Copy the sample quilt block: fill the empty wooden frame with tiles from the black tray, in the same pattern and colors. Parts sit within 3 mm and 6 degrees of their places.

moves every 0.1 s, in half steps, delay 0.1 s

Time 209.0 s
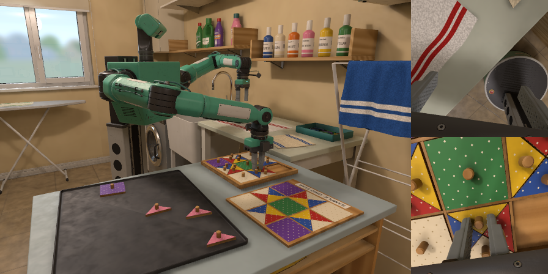C515 R550602510500600500588500548021e463528479 L552557656500600501451500413110e514497741

R489458497499500499510
R472458496
R450466489500502500500
R426472480
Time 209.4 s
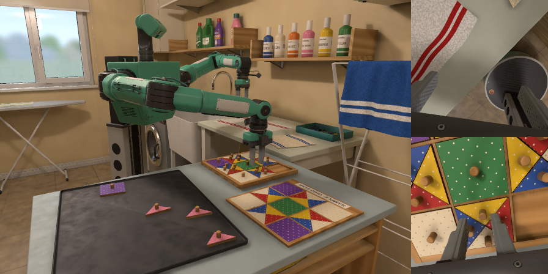C515 R548596510500600500588500548031e461525477 L552557656499600501451500413110e514497741

R401480473501502501500
R383486468501504501500
R373490466
R369492467500504500500
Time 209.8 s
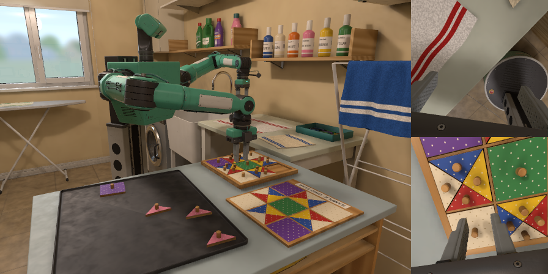C515 R529591504500600500589500546031e445521466 L552557656499600501451500413110e514497741

R369494467501504501500
R369496467501504501500e380492465
R370496465501504501500
R369496467501504501500
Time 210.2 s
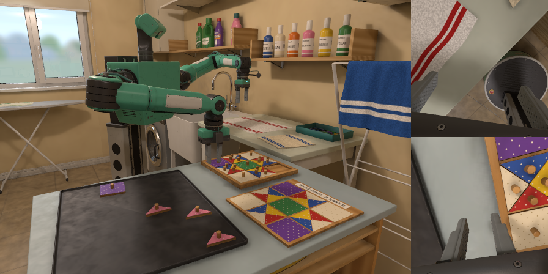C515 R503590497501600500590499544031e420520456 L552557656499600501451500413110e514497741

R369500467500504503500
R369500467500504503500
R369502467501504501500
R370502468500504500500
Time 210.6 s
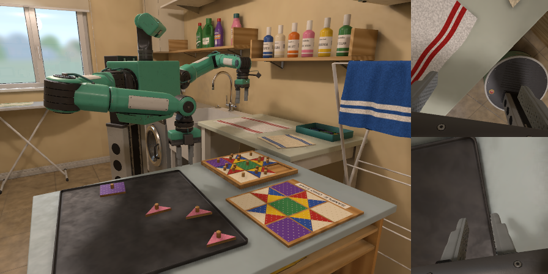C515 R476590490500600500591500541031e391521454 L552557656499600501451500413110e514497741

R372502467500504500500
R372504467501504501500
R372506467500504503500
R373506468499504501500e361516575
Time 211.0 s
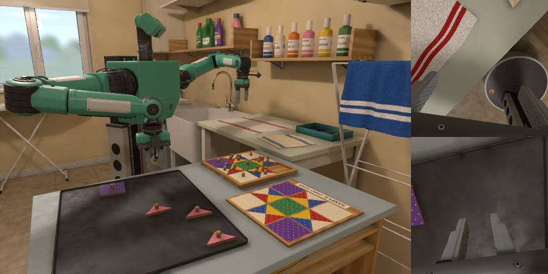C515 R450591483501600500592499538031e359523461 L552557656500600501451500413110e514497741

R380508470500504500500e373520583
R394512474501504501500
R415516479
R439522485
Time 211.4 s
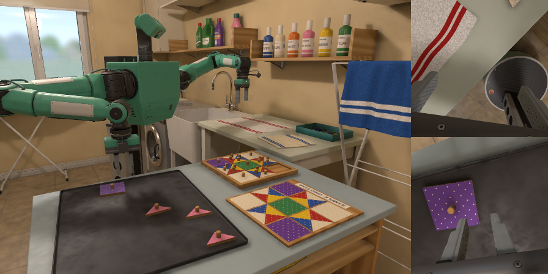C515 R425592476501600500593499536031e332526477 L551557656500600501451500413110e514497741

R462522491
R483520496
R494514500
hold
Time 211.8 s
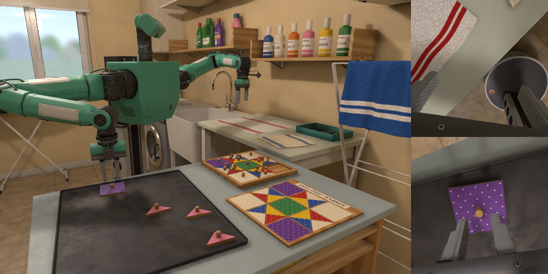C515 R416597474500600500593500536031e325526483 L552557656500600501451500413110e514497741

hold
hold
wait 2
R501500501
hold
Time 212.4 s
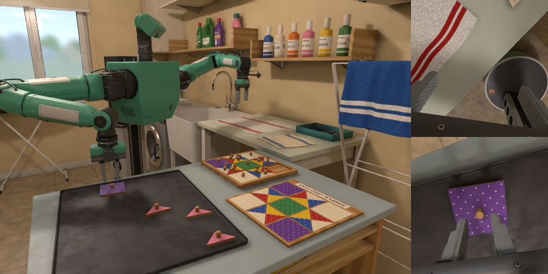C515 R416598474500600500594500535031e325526483 L552557656500600501451500413110e514497741

hold
R499498501
hold
R499500501
R499514501
R499528501
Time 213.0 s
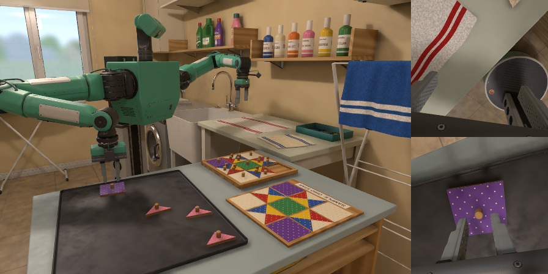C515 R416598474500600500594500535031e325526483 L552557656500600501451500413110e514497741

R497530500
R499522501499502499469
R497510503
R497502503500500500500
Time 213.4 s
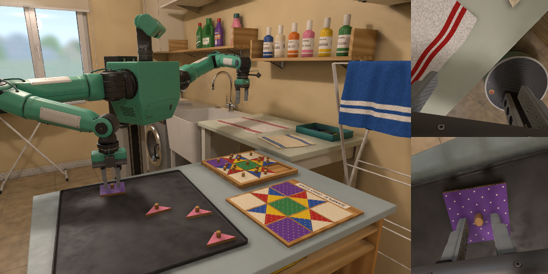C515 R416604474500600500594500535023e327525482 L552557656500600501451500413110e514497741

hold
R499494501
R500474500e494506505
R503450500e491510508
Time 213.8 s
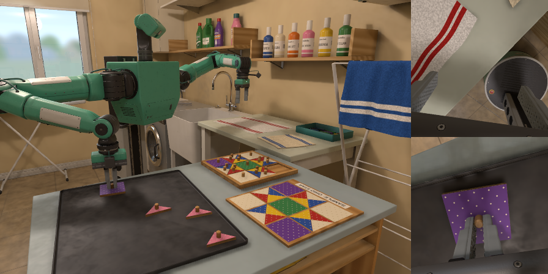C515 R416604474500600500594500535011e327525482 L552557656500600501451500413110e514497741

R515442505e504508496
R535448512e526504475
R564462518500498500500
R588474524500496500500
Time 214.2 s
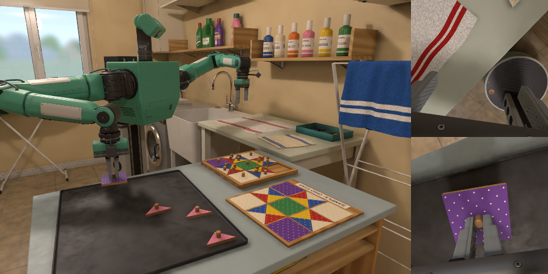C515 R420594475500600500594500535011e328526481 L551557656500600501451500413110e514497741

R610482528500496500500
R626488533500496500500
R631492536500496500500
R634492536499496499500
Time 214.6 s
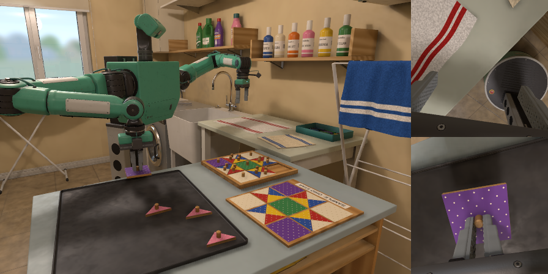C515 R442590481499600500593501537011e351524464 L552557656500600501451501413110e514497741

R632492538500496497500e656484455
R632494538500496497500e658482470
R633496535499496499500
R633496535499496499500
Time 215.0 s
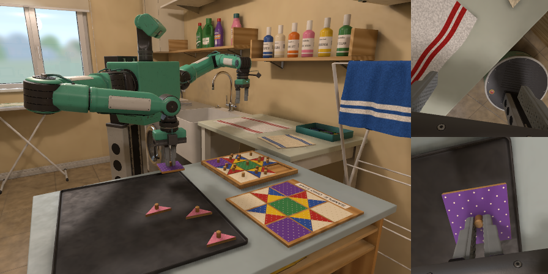C515 R470589488500600500592500540011e384521454 L552557656500600501451501413110e514497741

R633498535500496497500
R633498535501496499500
R633498535499496499500e641494530
R634500533499494499500
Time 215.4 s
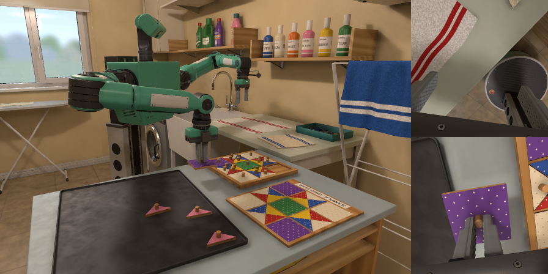C515 R498588496499600500590500543011e415520455 L552557656500600501451500413110e514497741

R634500533
R633502532500496497500
R633504532500496497500
R633504532500496497500
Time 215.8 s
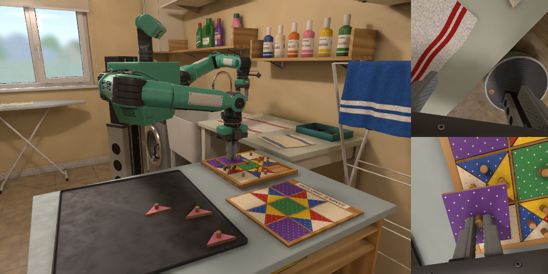C515 R526589504499600500589501545011e443520465 L552557656500600501451500413110e514497741

R633504532499496499500
R631506530497496497500
R617506527497496497500
R599508521499496496500
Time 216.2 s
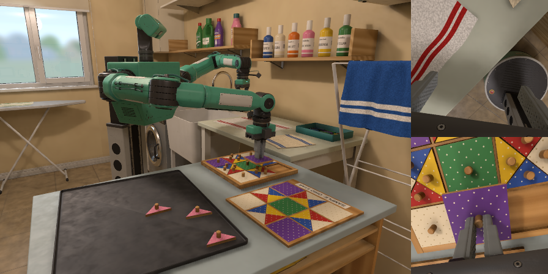C515 R554590512499600500588501548011e467523482 L552557656500600501451500413110e514497741

R573514513
R548516506499498499500
R523514499499498499500
R506512498
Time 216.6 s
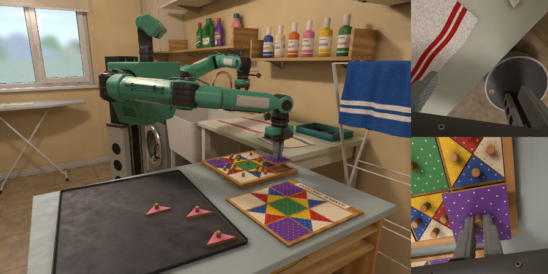C515 R571593516499600500587500550011e480527498 L552557656500600501451500413110e514497741

hold
hold
hold
hold
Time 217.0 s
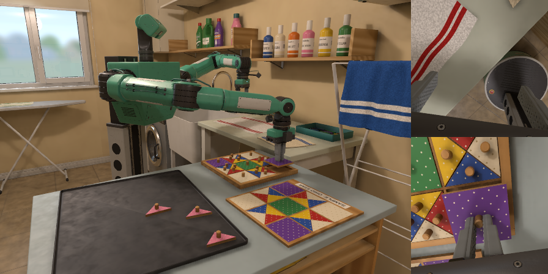C515 R573595516500600500587500550011e481528500 L552557656500600501451500413110e514497741

hold
R496498498
R493498495
hold
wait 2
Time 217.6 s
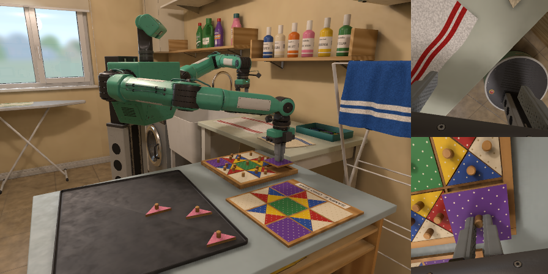C515 R572595516500600500587500550011e480528499 L552557656500600501451500413110e514497741

R496514498
R493528498
R493528498
R496516498
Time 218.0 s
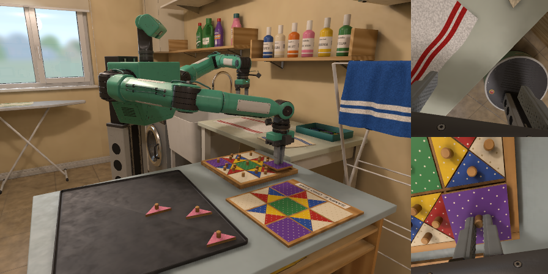C515 R572599516500600500587500550011e480530499 L552557656500600501451500413110e514497741

R500506497
R501502499
R501500499
R500504497
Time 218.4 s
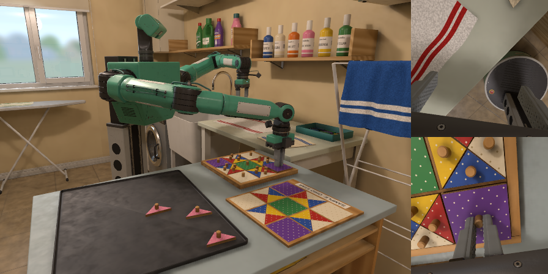C515 R572601516500600500587500550011e481531500 L552557656500600501451500413110e514497741

R497506497
R496506498
R496504498
hold
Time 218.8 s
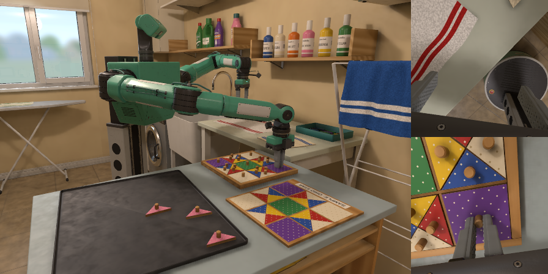C515 R572602516500600500587500550011e481532500 L552557656500600501451500413110e514497741

hold
R496500498500500500510
hold
hold
hold
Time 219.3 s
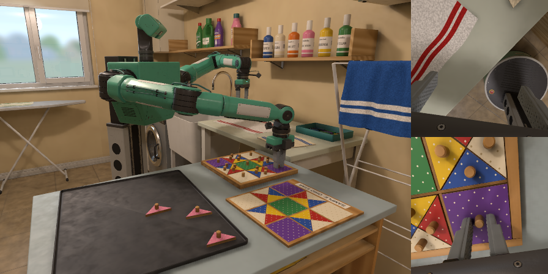C515 R572602515500600500587500550021e481532500 L552557656500600501451500413110e514497741

R497486500
R497466500
R493446504500500500519
R484434509
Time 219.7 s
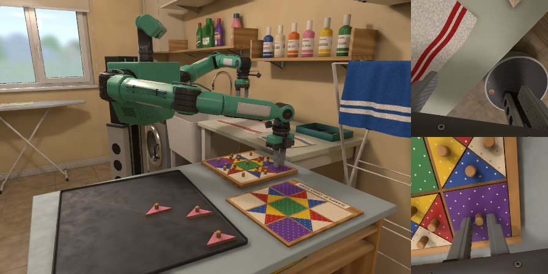C515 R572600515500600500587500550021e480531500 L552557656500600501451500413110e514497741

R468428518500498500530
R449428530500496500500e472452463 Le503494497
R429430544500494500540
R415434554501492501500
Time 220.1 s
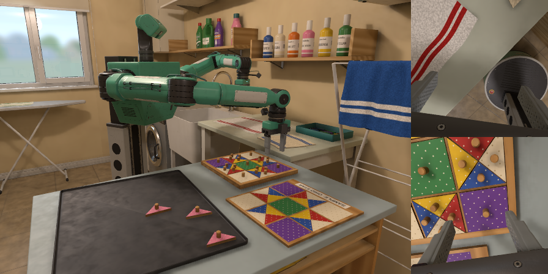C515 R566586519500600500586500551070e476522493 L552557656499600501451500413110e514497741

R404438561501492501520
R400442565501492501500
R398448566501492501500
R400454565501492501500
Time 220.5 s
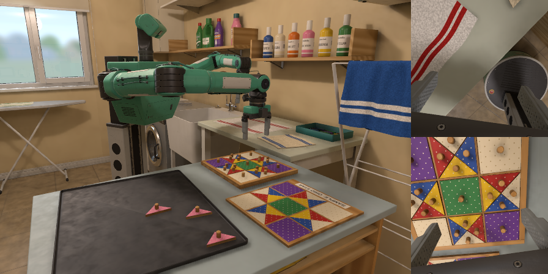C515 R548573531501600499583500556110e467513483 L552557656499600501451500413110e514497741

R407462558501492501500e478474485
R419470550501492501500e482476489
R438476539501494501500
R459484526501496501500
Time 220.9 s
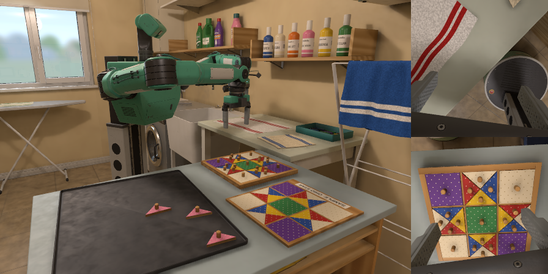C515 R529565543501600499579500561110e461507479 L552557656500600501451500413110e514497741

R475492514
R488498505
R496498501
hold
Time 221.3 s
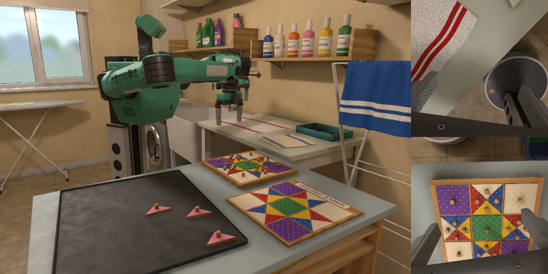C515 R524563547500600500578500562110e460506478 L552557656500600501451500413110e514497741

hold
hold
hold
R497500500
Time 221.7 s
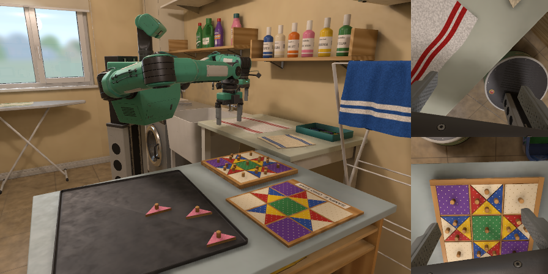C515 R524563547500600500578500562110e460506478 L552557656500600501451500413110e514497741

hold
hold
hold
R497498500
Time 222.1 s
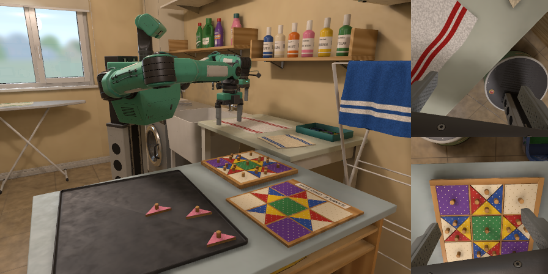C515 R524563547500600500578500562110e460506478 L552557656500600501451500413110e514497741

done
